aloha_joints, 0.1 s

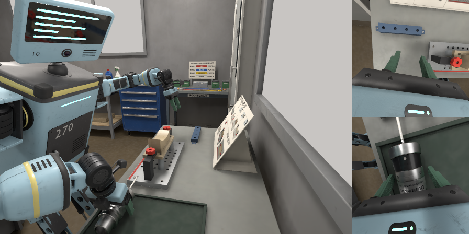R joints 93 62 -88 120 -94 65 -34, 409 -216 26, 1 34 -94, 100 -1 1, 88. L joints 114 84 -83 112 -93 78 19, 472 446 189, 37 -7 -93, -17 -99 0, 52. Torso joints 451. Base. Camera 714 -667 508, -21 93 -32, 98 21 -2
[1.990, 1.458, -1.446, 1.951, -1.619, 1.369, 0.335, 0.47, 1.628, 1.079, -1.532, 2.092, -1.634, 1.139, -0.585, 0.80, 0.451, 0.000, 0.000, 0.000]

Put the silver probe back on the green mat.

[1.991, 1.458, -1.445, 1.952, -1.619, 1.370, 0.335, 0.47, 1.670, 1.116, -1.494, 2.119, -1.575, 1.191, -0.587, 0.80, 0.451, 0.000, 0.000, 0.000]
